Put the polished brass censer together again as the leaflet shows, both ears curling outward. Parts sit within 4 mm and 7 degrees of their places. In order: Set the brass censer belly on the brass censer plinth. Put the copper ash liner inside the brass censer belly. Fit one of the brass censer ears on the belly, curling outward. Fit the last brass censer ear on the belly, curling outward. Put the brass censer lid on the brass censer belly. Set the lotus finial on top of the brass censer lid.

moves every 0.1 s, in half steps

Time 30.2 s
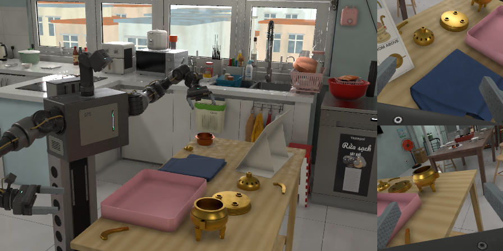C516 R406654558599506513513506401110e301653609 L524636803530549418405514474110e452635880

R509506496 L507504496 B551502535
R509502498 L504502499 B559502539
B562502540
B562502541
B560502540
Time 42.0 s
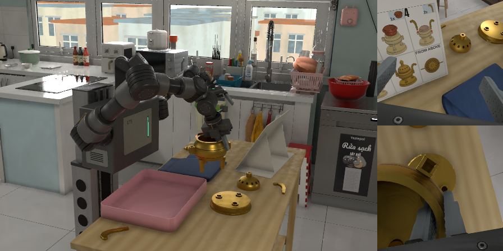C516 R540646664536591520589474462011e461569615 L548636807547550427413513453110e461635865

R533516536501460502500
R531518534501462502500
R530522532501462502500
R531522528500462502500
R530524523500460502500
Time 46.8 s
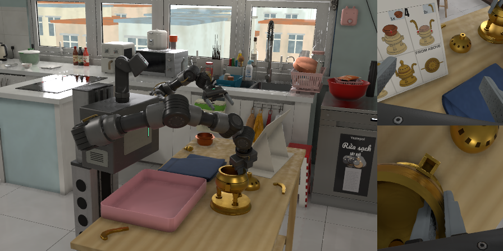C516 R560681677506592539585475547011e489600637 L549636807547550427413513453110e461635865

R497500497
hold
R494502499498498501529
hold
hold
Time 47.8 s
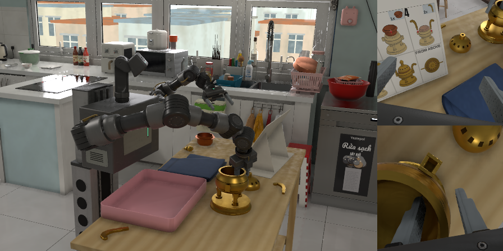C516 R560681677505592538585476548040e489600638 L548636807547550427413513453110e461635865

R495476497
R491460496
R489446493
R488430489
R491422486
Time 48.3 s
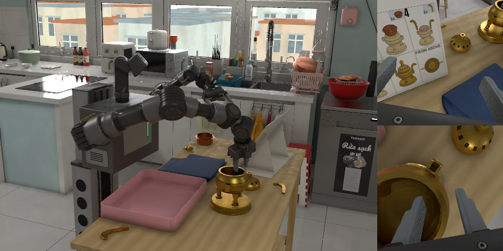C516 R558668675505592538585476548040e486592636 L548636807547550427413513453110e461635865

R493428486
R496444489
R500466492
hold
hold
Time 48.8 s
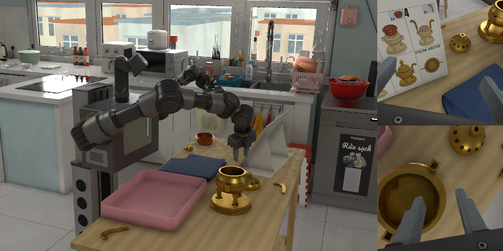C516 R557658673505592538585476548040e483586637 L548636807547550427413513453110e461635865

hold
hold
hold
R502502500
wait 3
R500498500
R500492500e500492500 L500492500e500492500
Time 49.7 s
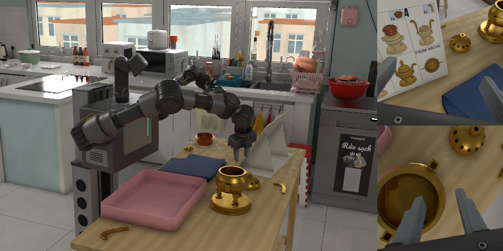C516 R557658673505592538585476548040e483586637 L548636807547550427413513453110e461635865

R500480500e500480500 L500480500e500480500
R500466500e500466500 L498466500e500466500
R498454500e500458500 L498454500e500456500
R498446500e498452501 L498444500e502450500
R500446498e498452501 L500446500e504452501
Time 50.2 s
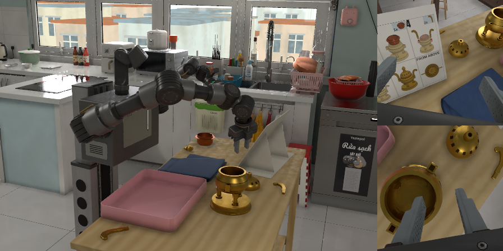C516 R557648673505592538585476548040e483578637 L548625807547550427413514453110e461626865

R500452498e500454502 L500452498e502454500
R500458500e500458500 L500458498e500458500
R500460500e500458500 L500460500e500458500
R500458500e500458500 L500458500e500458500
R498458500e500458498 L500458500e498458500
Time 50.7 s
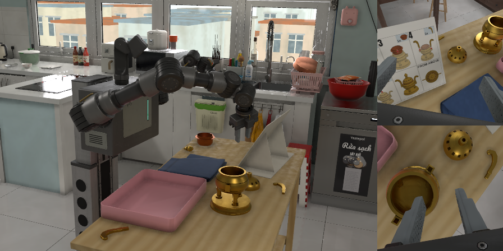C516 R558636673505592538585476548040e483566637 L548614807547550427413513453110e461614865

R498458500e500458498 L498458500e500458500
R500456500e500456500 L498456500e500456500
R500454500e500454500 L500454500e500454500
R500458500e500456500 L500456500e498456500
R498466500e500462498 L500466500e496462499
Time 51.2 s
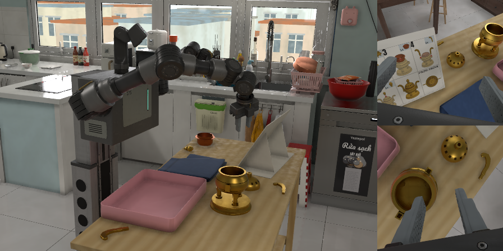C516 R558625673505592538585476548040e483554637 L548603807547550427413513453110e461603865

R498480500e503474497 L500480500e496474499
R500492500
hold
hold
hold
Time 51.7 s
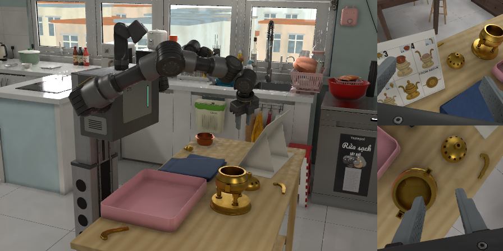C516 R558624673505592538585476548040e483551637 L548601807547550427413513453110e461599865

hold
B500500502
B500500511
B500500525
L497498503 B500500540
R499498506 B500500553
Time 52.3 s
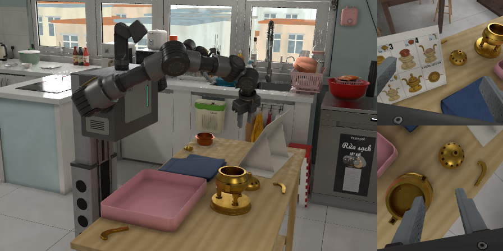C516 R561624682502592538581476553040e489551641 L542601815552550431416513447110e451599867

R499498506 L497500505 B500500562
B500500569
R500500500 B500500572
L498498500 B500500573
B500500572
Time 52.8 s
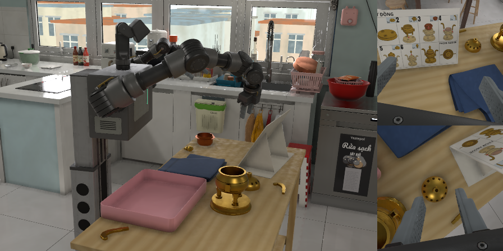C516 R566624720492592537565476572040e506552662 L514601844568550446432513428110e413599871

B500500566
B500500557
L501498496 B500500545
L503498495 B500500532
R501500494 B500500518
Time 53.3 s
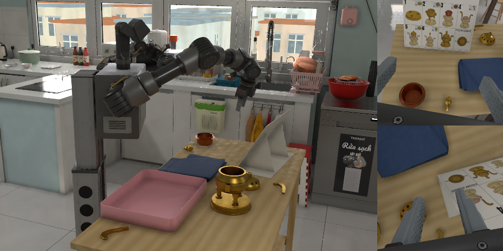C516 R563623749486593535550476583040e516551681 L488601861577550460447513416110e384599867

L505500497
R501498494 L505500497
hold
R500500498
hold
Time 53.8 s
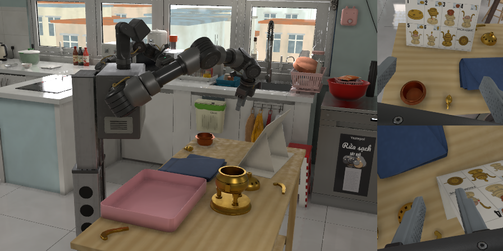C516 R563623750485592535549476584040e516551681 L488601861577550461448513416110e383599867

hold
hold
hold
L502500500
L509506504499496504500
L524520510495488511500
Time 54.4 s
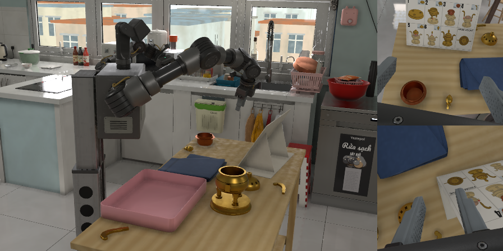C516 R562623750485592535549476584040e516551681 L488601862577550461449513415110e384599868

L542534516494480519500
L556550523490474524500
L569566528489466528500
L577584532490456533500
L579600533492450535500
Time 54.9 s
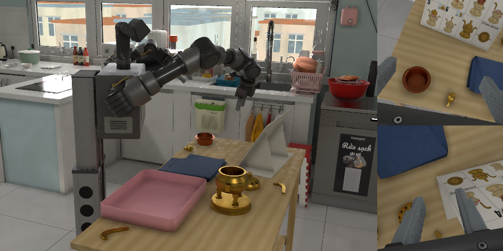C516 R562623750485592535549476584040e516551681 L503616868572565476472496404110e396594874

L579612533494444536500
L573622529497440532500
L566630524500438527500
L556630517503438521500
L543630510507440516500
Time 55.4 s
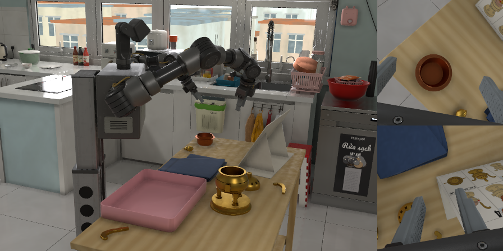C516 R563623750485592535549476584040e516551681 L522648875557582507525491404110e423593881

L532624503510444509500
L523616497512450503500
L515602489513458499500
L508590483512464494500
L504574482510470492500
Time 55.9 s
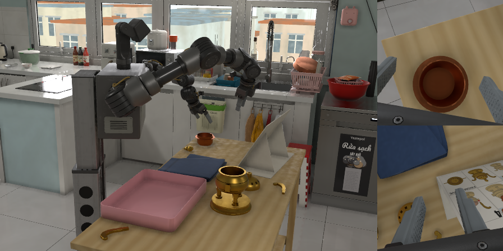C516 R563623750485592535549476584040e516551681 L527677874545582536563500422110e446601880

L500558482510476492500
L500542484508484492500
L499528487506490493500
L497514493
L499504498
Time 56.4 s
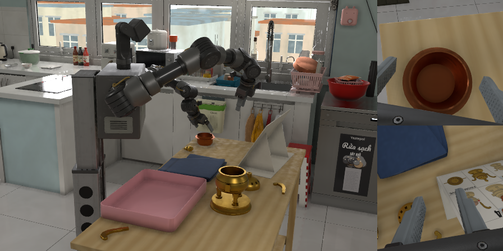C516 R563623750485592535549476584040e516551681 L527687870544576547573500431110e455608878

hold
hold
L502506499
L506516499
L508528500
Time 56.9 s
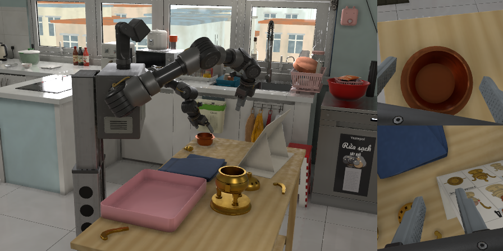C516 R562623750485592535549476584040e516551681 L528689870544576547573500431110e455609878

L508534500
L506532501
L501526502
L502518500
L500510500
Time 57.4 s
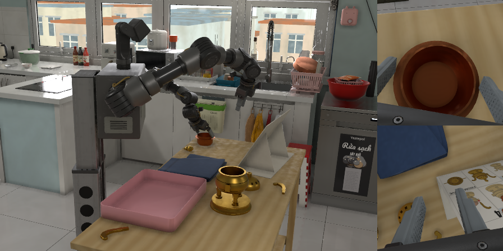C516 R562623750485592535549476584040e516551681 L529697871544576547573500431110e456612877

L500504498
hold
hold
L500498500498500500460
L500498500498500500460
L500500500500500500460
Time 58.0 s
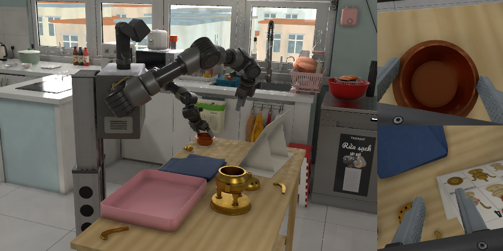C516 R563623750485592535549476584040e516551681 L529697871544577546573500431095e456612877

L500500500500500500460
L500500500500500500490
L500500500500500500490
L500500500500500500490
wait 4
R498500489502506500500 L500494500
R495498476504512501500 L500484500
R492496457506522501500 L501468496500502500500
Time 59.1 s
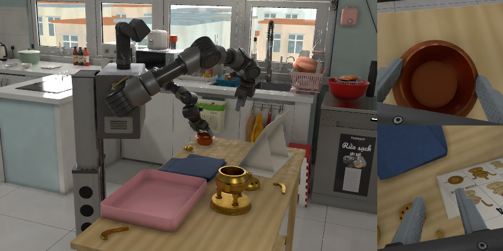C516 R562623748486592537553475581040e517550677 L530696871544577546573500431095e456611877

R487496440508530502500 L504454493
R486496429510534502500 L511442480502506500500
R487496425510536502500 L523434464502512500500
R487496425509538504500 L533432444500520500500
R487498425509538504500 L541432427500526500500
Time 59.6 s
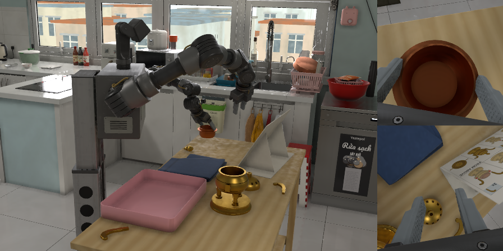C516 R559623731498588547575471559040e517546650 L534681864548577542566500425095e459608877

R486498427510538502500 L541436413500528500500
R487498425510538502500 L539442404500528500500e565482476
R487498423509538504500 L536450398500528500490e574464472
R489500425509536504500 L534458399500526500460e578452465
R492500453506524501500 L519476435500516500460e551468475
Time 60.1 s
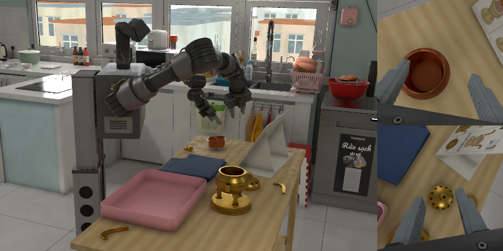C516 R556622711513584553591469527040e511547624 L544667839557577529545500411070e476601871

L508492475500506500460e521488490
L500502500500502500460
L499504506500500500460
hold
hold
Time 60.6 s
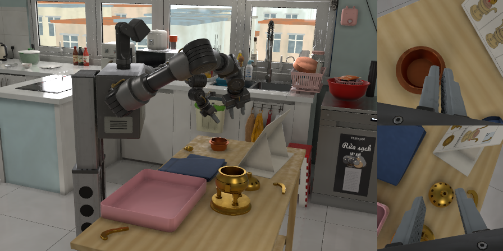C516 R556622710515584552592469523040e510547621 L545666837558577527543500410000e478600870

R498500483502506500500 L501508504500502500540
R495498470504512501500 L505524515500506500540e470506516
R489496450506520501500 L507546530500510500540
R486496429506528501500 L509562541500514500540
R483498412508534502500 L509570541500516500540
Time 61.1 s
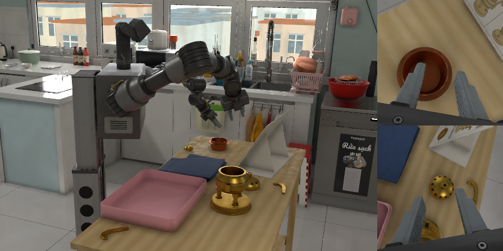C516 R554622700521582553595469509040e505549611 L546675842559577524537500407046e470603874

R483500406510536502500 L508566535500516498540
R483500406510536502500e440516420 L507550524500512498540
R485502406509538504500e437516426 L503532515500508498535
R485502406509538504500e435526427 L501516506
R483504406509536504500e438548424
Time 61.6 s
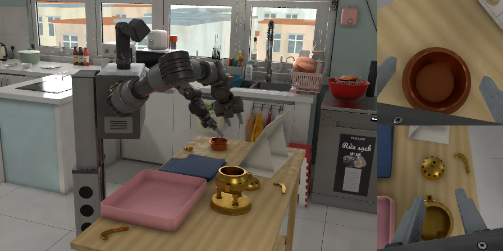C516 R550622675537578550593473474040e489554589 L548687847561577519529501404110e462608876

R483506404508536502500e437554428
R484508402508538502500e432550437
R483510404509538504500e429546444
R482510408509536504500e434556450
R483510412507536504500e441560455
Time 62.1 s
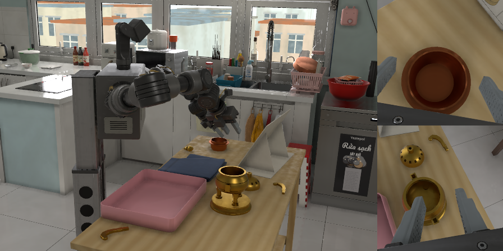C516 R546624650551575542579479443040e471569573 L548687847562577519528501404110e462608876

R484512418506532501500e445556465
R490510436506526501500e456536477
R493506457504516501500e470524487
R496504481501508502500
hold
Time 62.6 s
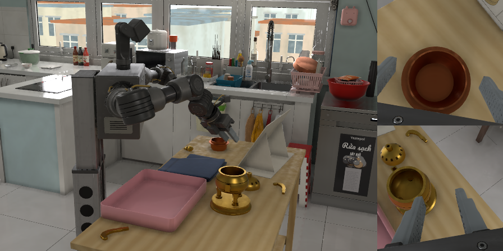C516 R543626635557574535567483428040e461578567 L548687847562577519528501404110e462608876

hold
hold
L502508499
L504518499
L506530499
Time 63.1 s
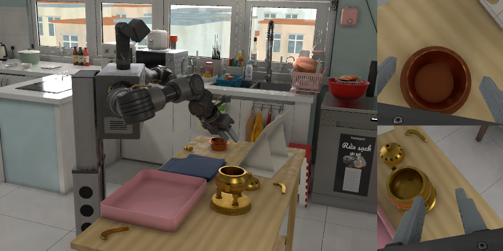C516 R543626635557574535567483428040e461578567 L548688847562577519528501404110e463609876

L506536499
L506534499
L504528501
L502518500
L502510500
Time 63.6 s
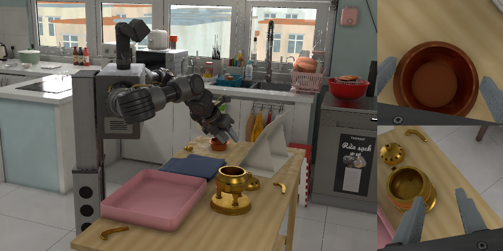C516 R543626635557575535567483428040e461578567 L550696847561577519529501404110e465612874

hold
hold
hold
L500500500498500500460
L500500500498500500460
L500500500500500500460
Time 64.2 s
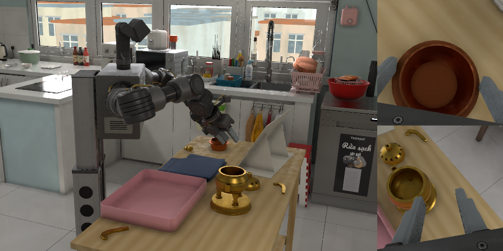C516 R543626635557575535567483428040e461578567 L550697847562577518528500404102e465612874

L500500500500500500460
L500500500500500500490
L498500500500500500490
L498500500500500500490
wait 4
L500492500
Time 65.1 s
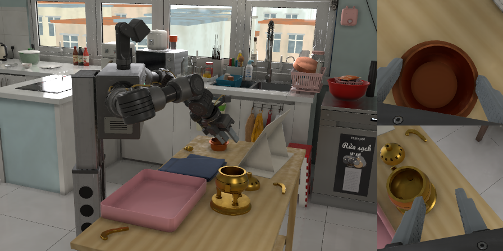C516 R543626635557575535567483428040e461578567 L550697847562577518528500404096e465612874

L500482500
L502466499
L503456495502502500500
L510442482500506500500
L518434465500510500500
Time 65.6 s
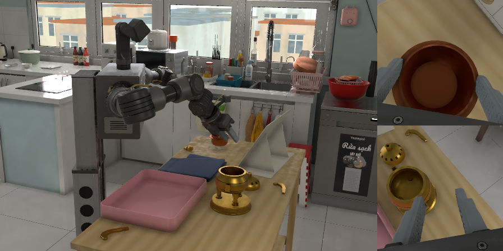C516 R543626635557575535567483428040e461578567 L551686845562577516526500403096e464609875

R500500498 L529428445500516500500e533472491
L534428424500520500500
L533434411500522500500
L531440401500522500500
L526446397500522500500
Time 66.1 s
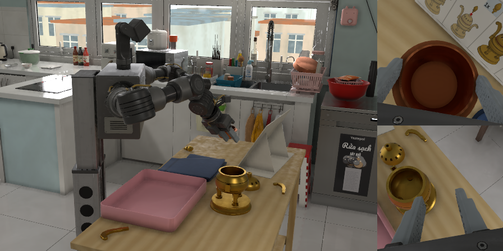C516 R543626635557575535567483428040e461578567 L559670824564577505508500400096e476603870

L522452394500522498500
L518458389500524498500e568480456
L516464389500524500500e569478452
L514468388500522500500e568478444
L512470386500522500500e569480440
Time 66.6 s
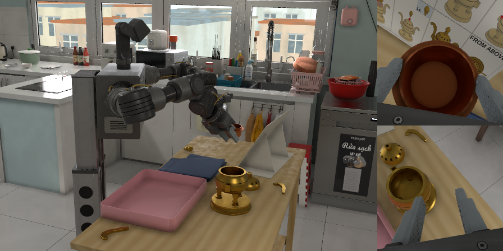C516 R543626635557575535567483428040e461578567 L564660795564577492487500401096e494598859

L508472385500522500500e564482435
L506476386500522500500e560484434
L504478384498522500500e559488434
L502480385498524500500e555488433
L502480385500524500500
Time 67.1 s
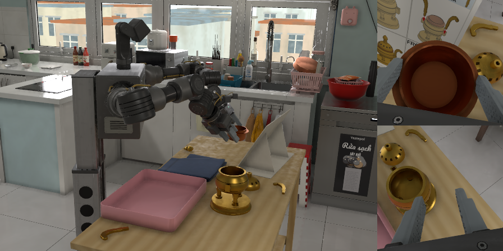C516 R543626635557575535567483428040e461578567 L565655765561577479467500406096e510594841

L500484385500522500500
L498484383500522500500
L496488384500522500500
L492488383498522500500
L492488385498522500500
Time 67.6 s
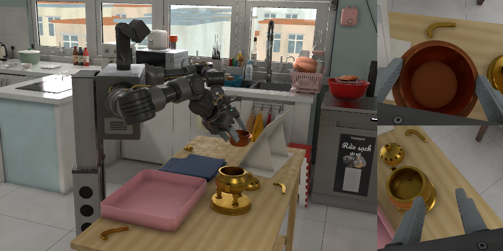C516 R543626635557575535567483428040e461578567 L565651734555577467449500414096e521593820

L490490383500524500500
L488492382500524500500e522490413
L486494384498522500500
L485494388499522498500
L481494389500522500500
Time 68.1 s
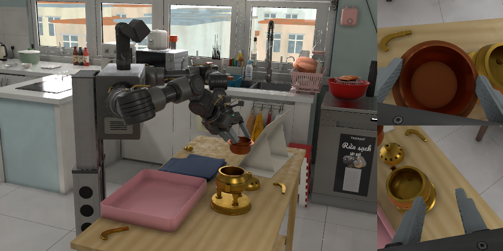C516 R543626635557575535567483428040e461578567 L562650704547577457432500427096e527592797

L479494386500522500500
L476496390500522500500
L473500397498520500500
L471500411498518500500
L471500421498516500500
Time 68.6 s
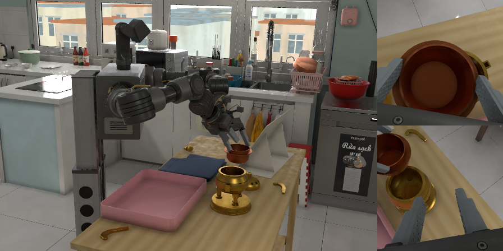C516 R543626635557575535567483428040e461578567 L555650677538577449420499440096e527593776

L468502433500516498500
L470506444500514498500
L475512459500510500500
L484516474
L493516488498502500500
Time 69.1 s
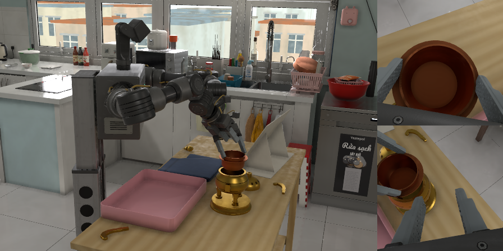C516 R543626635557575535567483428040e461578567 L550653665534577446415500447096e525595764

L497512497
L498508501
hold
hold
hold
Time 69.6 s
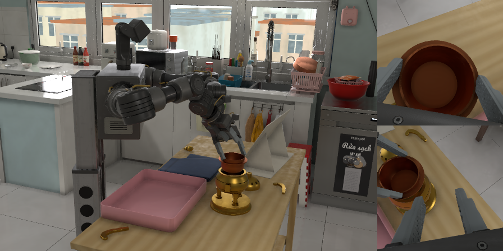C516 R543626635557575535567483428040e461578567 L549655665533577445415500448096e525596764

hold
L501498502
L501500502
L500504502
L498512501
L500516502
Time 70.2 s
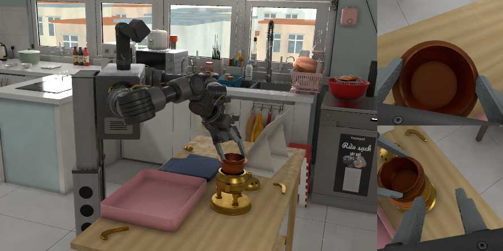C516 R543626635557575535567483428040e461578567 L549656665533577445415500448096e525597765

L500520500
L500524500
L498530501
L500530502
L500526502
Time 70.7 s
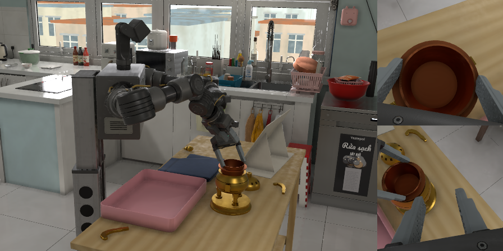C516 R543626635557575535567483428040e461578567 L549663665533577445415500448096e525602765

L500524502
L498518501
L498510500
hold
hold
